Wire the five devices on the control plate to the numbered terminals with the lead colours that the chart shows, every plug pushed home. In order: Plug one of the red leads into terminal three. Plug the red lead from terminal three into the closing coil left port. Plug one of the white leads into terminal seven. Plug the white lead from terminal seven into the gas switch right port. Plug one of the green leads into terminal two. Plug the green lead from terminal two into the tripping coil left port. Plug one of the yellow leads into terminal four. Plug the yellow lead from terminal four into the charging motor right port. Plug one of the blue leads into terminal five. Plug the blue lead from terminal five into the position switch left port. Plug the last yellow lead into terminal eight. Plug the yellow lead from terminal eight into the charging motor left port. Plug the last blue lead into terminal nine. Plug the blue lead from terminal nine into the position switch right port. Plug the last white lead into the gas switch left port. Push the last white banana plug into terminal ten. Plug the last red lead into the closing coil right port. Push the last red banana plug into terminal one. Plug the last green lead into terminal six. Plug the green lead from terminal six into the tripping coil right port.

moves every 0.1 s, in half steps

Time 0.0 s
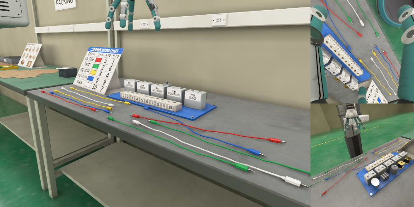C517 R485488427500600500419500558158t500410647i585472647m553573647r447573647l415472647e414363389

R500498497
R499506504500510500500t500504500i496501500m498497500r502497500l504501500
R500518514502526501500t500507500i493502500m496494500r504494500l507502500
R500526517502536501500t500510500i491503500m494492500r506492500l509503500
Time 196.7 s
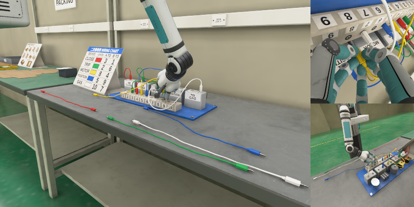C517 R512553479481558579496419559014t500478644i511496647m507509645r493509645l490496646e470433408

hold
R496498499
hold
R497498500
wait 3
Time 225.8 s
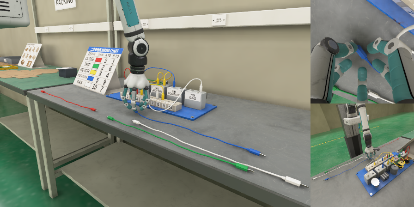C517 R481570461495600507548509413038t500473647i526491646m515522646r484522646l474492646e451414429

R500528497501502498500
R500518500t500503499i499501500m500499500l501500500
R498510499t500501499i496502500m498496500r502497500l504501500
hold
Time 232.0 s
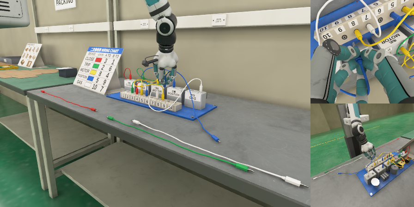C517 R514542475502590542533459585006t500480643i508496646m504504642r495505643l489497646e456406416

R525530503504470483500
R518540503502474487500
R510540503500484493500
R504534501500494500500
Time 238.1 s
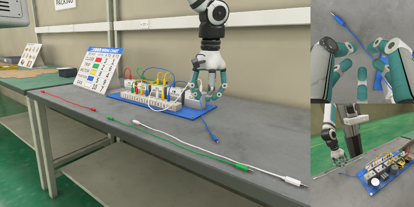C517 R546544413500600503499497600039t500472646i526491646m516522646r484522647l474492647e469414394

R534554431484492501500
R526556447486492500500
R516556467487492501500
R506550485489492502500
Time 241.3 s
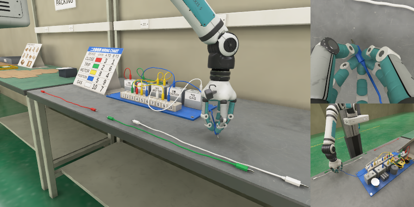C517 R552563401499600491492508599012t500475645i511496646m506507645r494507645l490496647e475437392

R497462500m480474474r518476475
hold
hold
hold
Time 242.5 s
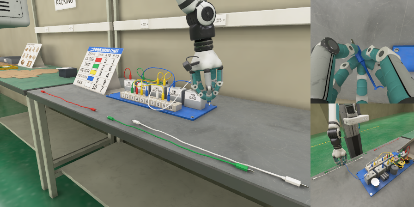C517 R547542418520598501515496599012t500475645i511496646m506507645r494507645l490496647e466410397

R472458583521520478500
R472464583522520479500
R474466585524520480500
R476470586524520483500
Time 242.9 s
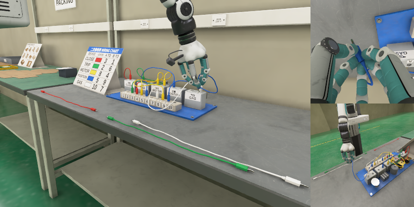C517 R542534437536593513527477593012t500475645i511496646m506507645r494507645l490496647e458400403

R476474586525518486500
R476480581527516487500
R479482574529514484500
R480486569530512482500
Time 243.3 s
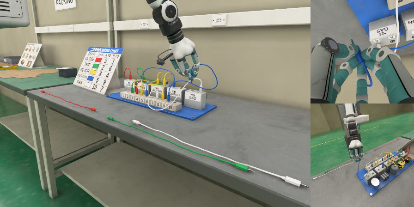C517 R538530454548584525534456583012t500475645i511496646m506507645r494507645l490496647e453396409

R479488571532512483500
R479490581533512489500
R480494586532512493500
R483498586532510496500
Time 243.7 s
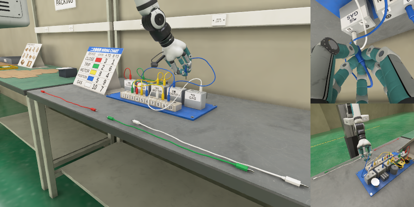C517 R534528472557573538537436567012t500475645i511496646m506507645r494507645l490496647e451398416

R486502581535510496500
R490514576535510496500
R490528569534510497500
R496540551527508497500
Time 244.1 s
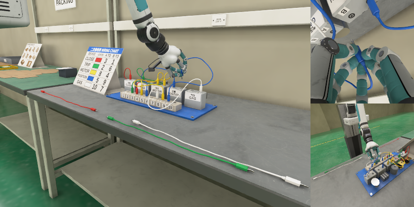C517 R533532489562560550540421546012t500475645i511496646m506507645r494507645l490496647e451406423

R502546528517506500500
R502544511
R500534503500500503500
R498516499
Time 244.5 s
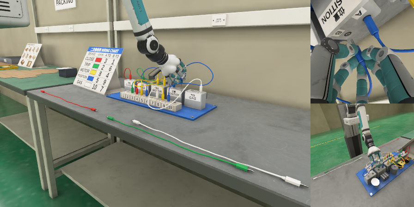C517 R533541492562559552542419541012t500475645i511496646m506507645r494507645l490496647e453416427

R500504497500500500500
hold
hold
hold
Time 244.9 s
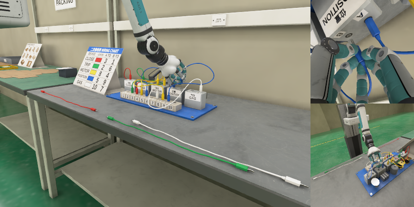C517 R533541492562559552542419541012t500475645i511496646m506507645r494507645l490496647e454416427

hold
hold
hold
hold
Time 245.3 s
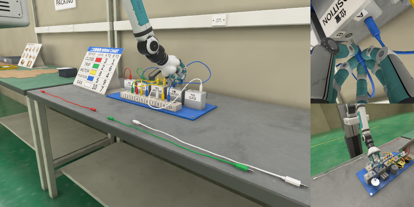C517 R533541492562559552542419541012t500475645i511496646m506507645r494507645l490496647e454416427

hold
R500502497
R498508496501500498500
R498510496
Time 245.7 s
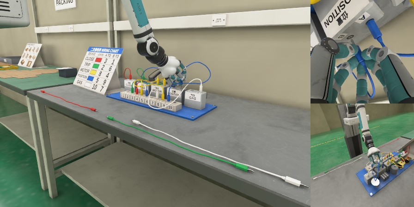C517 R533543492563558552541419541012t500475645i511496646m506507645r494507645l490496647e454417427

R498510499
R500508500
R500508500
R500506497
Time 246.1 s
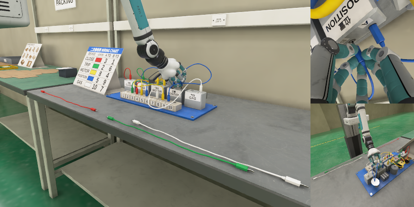C517 R533544492563558552541419541012t500475645i511496646m506507645r494507645l490496647e454419428

hold
hold
hold
R498502499
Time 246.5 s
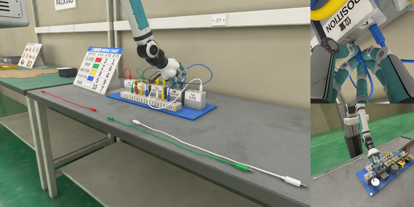C517 R533545492563558552541419541012t500475645i511496646m506507645r494507645l490496647e455419428

hold
R498506499498498503500
R497510498495498507500
R498508496487500515500
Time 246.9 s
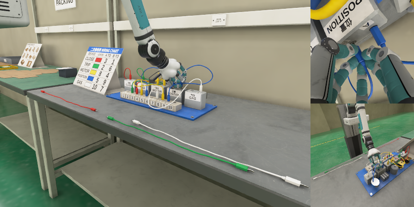C517 R534546492561561551543421543012t500475645i511496646m506507645r494507645l490496647e455419428

R498506499479500527500
R497500498473500530500
R495500497473502530500
R500502500472502529500t500512493
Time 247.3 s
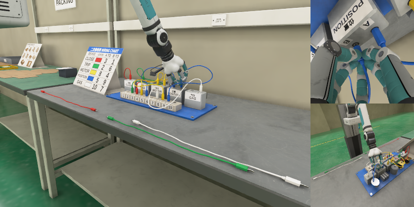C517 R534546492547580538558440555005t500484641i511496646m505507645r495506644l490496647e454417428

R497504498472502529500
R495512497487500518500
R495520494502498504500l536513469
R495526494506498499500
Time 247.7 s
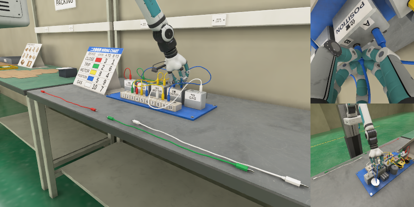C517 R534546492540586533562449559005t500484641i511497646m505506645r495506644l490496647e454418428

R496532495504500498500i467511473
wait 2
R495524497
R495522497i467510473r518476477l536512470
R497512498t500508497i474508481m486480482r514482484l528509478
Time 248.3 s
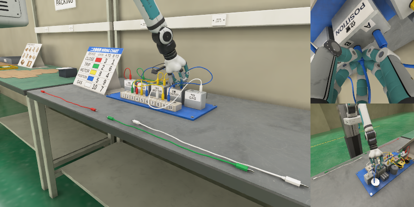C517 R534547492541584534561446558005t500485640i511497646m505507645r495506644l490496647e454420428

R498502499t500501502i492502493m497495494r503497495l509503491
R500498497t500495506i506498500m506508501r495509502l493498499
R500498497t500495505i509497500m508511501r493511502l491497499
Rt500494504i509496501m508511502r492511503l490497500
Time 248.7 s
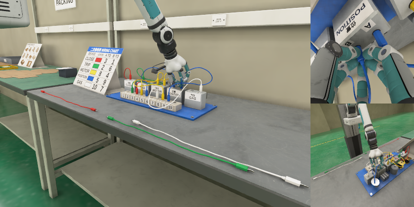C517 R534547492540585534562448559017t500480646i514496645m509512645r491512645l485495646e454419428

R498494499t500497502i509497502m504506502r496505502l494498501
R495488497i509497503m501501501l498499501
R492480494t500498500i510497502m501501500r499501500l498499500
R489468492t500496499i513496502m503503500r497504500l495499500
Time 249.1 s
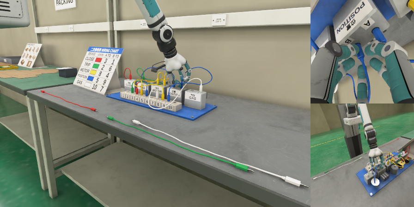C517 R533545492540585534562448558028t500477647i522492647m513518647r487518647l479493647e454417427

R485456487t500495499i506498500m503504500l495499500
R479446478500508510500i501500499
R472442467500518520500t500499500i498501500m501502500l498499500
R464446454502526521500i498501500
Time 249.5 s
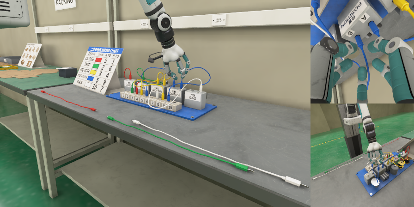C517 R529535488536588532569452554038t500473647i527491646m516521647r484521647l475492647e450406424

R455454443505532521500
R451464435506532519500
R450474432506532516500
R451486431503532517500
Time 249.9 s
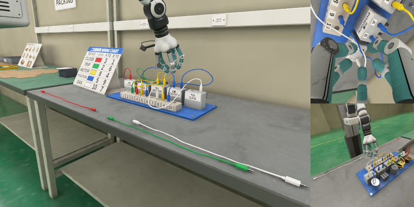C517 R519527475532591527585460534038t500473647i526491647m516522647r484522647l474492646e445393417

R453494432503532517500
R454500433503534517500
R454504433502534518500
R456510434500532517500
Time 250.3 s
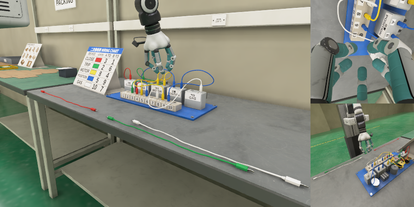C517 R509527460526594522595471511038t500473647i526491647m516522647r484522647l474491646e442386412

R459514437500532517500
R460520439499532519500
R461522440499530519500
R464528444497530518500
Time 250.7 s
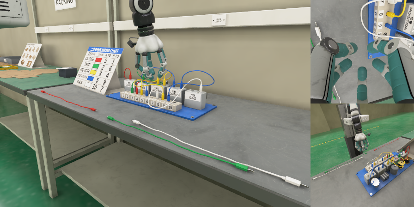C517 R500531447518597517598484488038t500473647i526491647m516522647r484522647l474491646e442384408

R465532446497532518500
R466538448496532519500
R469540451494532518500
R473546456496532517500
